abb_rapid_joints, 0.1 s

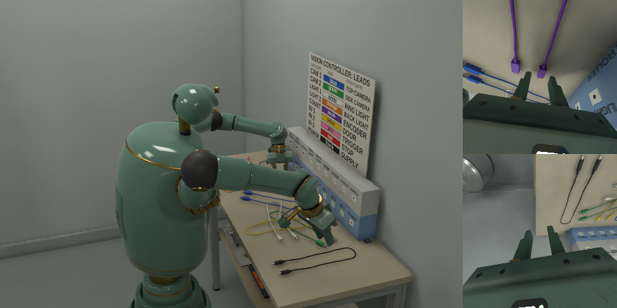R joints 32 132 -29 127 135 -47 10, 409 -429 1017, 41 10 -90, -24 97 0, 31. L joints 94 51 -93 77 137 -86 -54, 566 276 834, -7 -42 -90, 98 -17 0, 35. Torso joints 237. Base. Camera -135 -1414 1766, 25 88 -40, 96 -28 -3
T_ROB_R: MoveAbsJ [32.1,131.8,-28.5,127.1,134.9,-47.3,10.0], vmax, fine, tool0;
T_ROB_R: g_MoveTo 30.6;
T_ROB_L: MoveAbsJ [93.5,50.5,-93.1,76.7,137.3,-86.5,-54.5], vmax, fine, tool0;
T_ROB_L: g_MoveTo 35.1;
Set_torso [237.4];
Set_base [0.0,0.0,0.0];

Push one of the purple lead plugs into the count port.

T_ROB_R: MoveAbsJ [32.2,131.8,-28.6,127.1,134.9,-47.3,10.0], vmax, fine, tool0;
T_ROB_L: MoveAbsJ [92.2,49.7,-92.9,74.9,136.7,-85.5,-55.7], vmax, fine, tool0;
T_ROB_L: g_MoveTo 31.3;
Set_base [0.1,0.0,0.0];
